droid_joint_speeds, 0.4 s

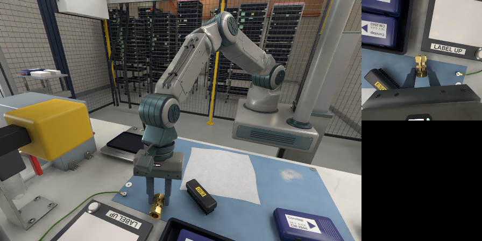R joints -52 60 26 69 -22 47 -27, 313 628 26, -5 18 -98, 97 26 0, 30. Torso joints 545. Camera 167 887 379, 31 -85 -42, -94 -35 2

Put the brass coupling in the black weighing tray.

[0.25, -0.27, 0.05, 0.18, 0.07, 0.11, -0.10, 1.00, 0.000]
